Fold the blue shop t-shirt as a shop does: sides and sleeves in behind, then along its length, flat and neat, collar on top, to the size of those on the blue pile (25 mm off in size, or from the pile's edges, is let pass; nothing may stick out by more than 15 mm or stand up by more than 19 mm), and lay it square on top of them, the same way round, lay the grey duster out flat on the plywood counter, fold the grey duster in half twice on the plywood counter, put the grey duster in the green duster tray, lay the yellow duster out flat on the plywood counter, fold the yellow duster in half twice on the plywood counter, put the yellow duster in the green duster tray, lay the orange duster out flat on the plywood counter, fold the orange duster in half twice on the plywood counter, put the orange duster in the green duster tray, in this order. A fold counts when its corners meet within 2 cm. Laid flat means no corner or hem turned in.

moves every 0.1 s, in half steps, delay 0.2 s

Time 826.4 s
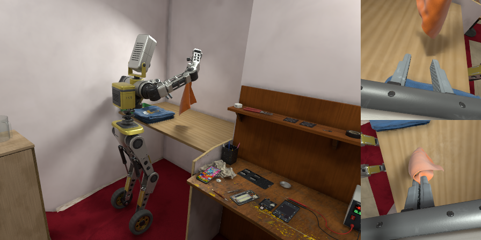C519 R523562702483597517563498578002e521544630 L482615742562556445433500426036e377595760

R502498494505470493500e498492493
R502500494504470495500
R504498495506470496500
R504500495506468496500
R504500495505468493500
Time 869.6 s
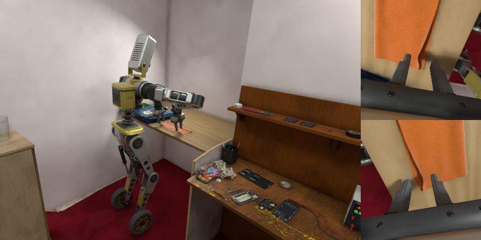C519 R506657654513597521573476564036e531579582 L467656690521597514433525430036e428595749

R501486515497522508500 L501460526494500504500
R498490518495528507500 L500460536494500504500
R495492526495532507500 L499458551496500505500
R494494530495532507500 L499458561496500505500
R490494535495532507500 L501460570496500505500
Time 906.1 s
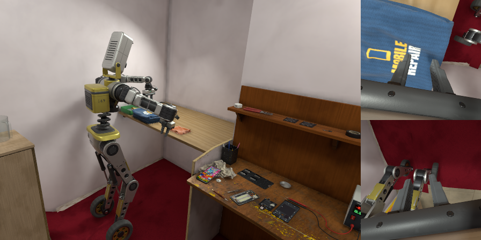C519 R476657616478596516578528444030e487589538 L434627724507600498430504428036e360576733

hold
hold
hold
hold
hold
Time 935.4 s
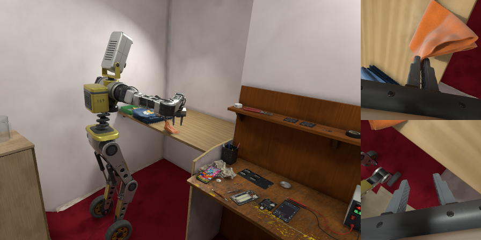C519 R501635615498598520600500510044e486582535 L479644668534587536440550438004e406608695

L511464523478500520500
L507462524481500517500
L504458525484500516500
L501454528485500514500
L494454528485500514500e507462511
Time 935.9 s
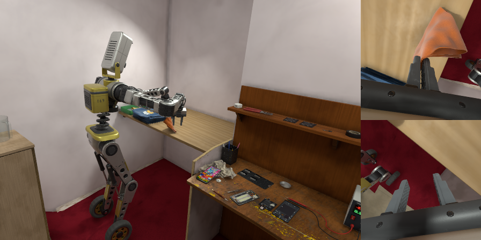C519 R501635615498598521599500511044e485582534 L482634674518597518433525431004e410601696

L490456528486500514500e503456516
L486456527487500512500e499454521
L478458526490498509500e489454530
L470460530494498506500e483456536
L467460533494500504500e475458540
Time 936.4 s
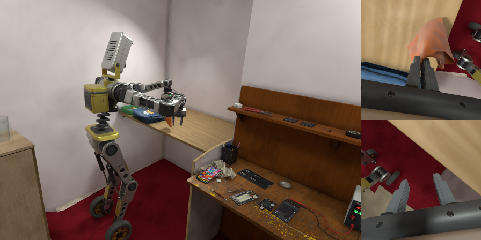C519 R501635615498598521599500511044e485582534 L480622682505600505431508428004e411590699

L465464532494500504500e471456541
L468468529495500507500e474458531
L474472525496500505500e479464524
L481478517497500503500e483476517
L487484512e485480512
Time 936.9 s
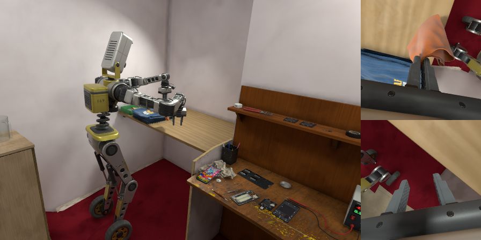C519 R501635615498598521599500511044e485581534 L471612690501600501431501428004e405578709

L490488509e493482508
L494492506e494484506
hold
hold
L500500500
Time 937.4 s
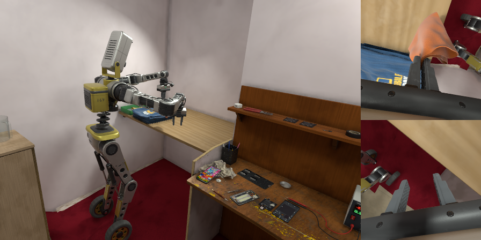C519 R501635615498598521599500511044e485581534 L468609693500600500431500428004e402572713

hold
hold
hold
hold
R503500499
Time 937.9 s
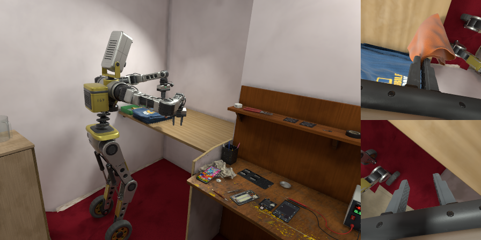C519 R501635615498598521599500511044e485581534 L468609693500600500431500428004e402572713

hold
hold
hold
hold
hold
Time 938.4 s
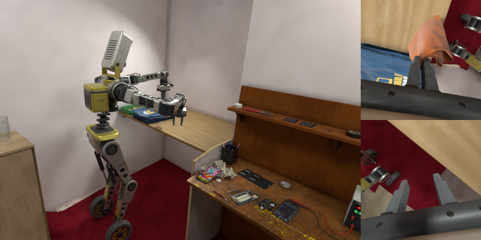C519 R502635615498598521599500511044e485581534 L468609693500600500431500428004e402572713

hold
hold
hold
hold
hold
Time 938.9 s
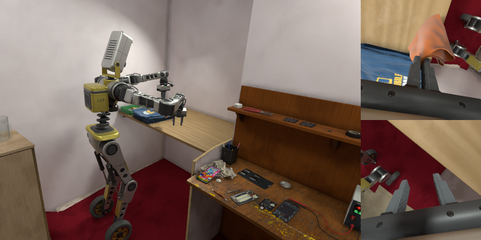C519 R501635615498598521599500511044e485581534 L468609693500600500431500428004e402572713

hold
hold
hold
hold
L495488507506506508500e505478493
L491478514512514515500e509456486
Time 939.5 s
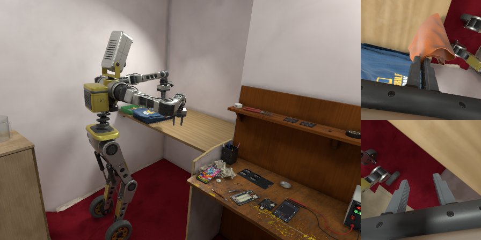C519 R501635615498598521599500511044e485581534 L468609693500600500431500428004e402572713

L488474517514516515500e512452485
L486478523513516517500e507458486
L482480527513516517500e502456488
L479484529516516516500e501462490
L478484532516520514500e493464495
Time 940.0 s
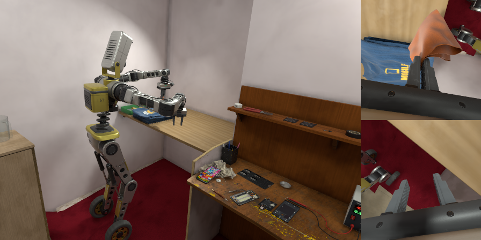C519 R502635615498598521599499511044e485581534 L466604696489599510423498436004e403563710

L474488537518522515500e487464500
L468488544519524513500e479458505
L464488547519524513500e470454506
L460488552519524513500e466452507
L458490557519524513500e463454508
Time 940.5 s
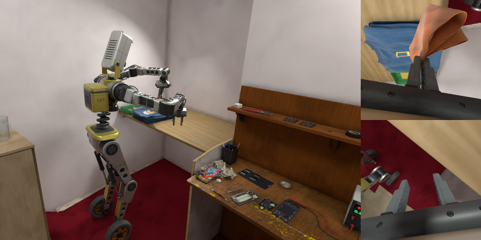C519 R502635615498598521599500511044e485581534 L459600706480593529413496451004e401552709

L455492561517524512500e459466515
L455494561517524512500
L455496562519524513500
L455496562519524513500
L452498564514524509500
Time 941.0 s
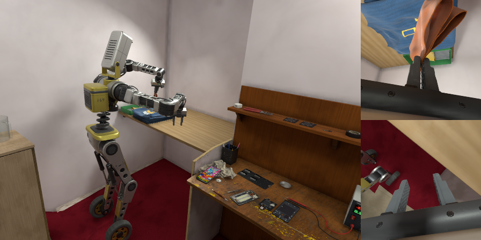C519 R501635615498598521599500511044e485581534 L448598722478584549405493471004e390543713

L451498567508524503500e427494532
L449500571504524501500e419496531
L449500573503524503500e417512532
L446500574505524504500
L446500574506524502500
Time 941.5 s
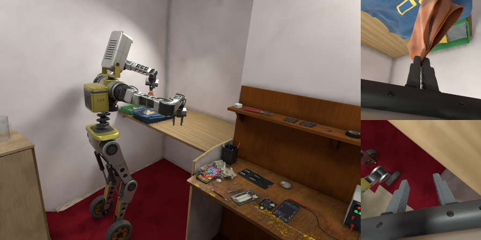C519 R501635615498598521599500511044e485581534 L435597740486577562401489492004e373541721

L449498571506524502500
L453500568503522503500
R500500500 L456500565499518502500
L456502563497514503500
L456502563494514504500e449516499
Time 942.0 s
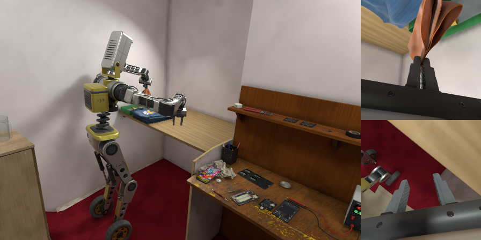C519 R501635615498598521599500511044e485581534 L421597760499574567402486514004e350547728

L459504562494514504500
L462504561495512502500e461526501
L460506558494512504500e465532503
L462508554494512504500
L467508550494512504500
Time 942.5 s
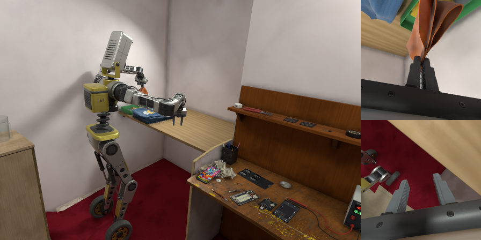C519 R501635615498598521599500511044e485581534 L410598778505577563405484527004e337553728

L471506547494514504500
L473506541493512502500
L475508536495508502500
L480510533495504502500
L481510529
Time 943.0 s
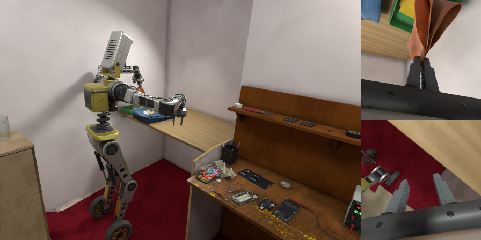C519 R501635615498598521599500511044e485581534 L401600791509581557409483539004e331558728

L482510527497502501500
L482512526497502503500
L486514523495502502500
L489516519
L490514516497502501500
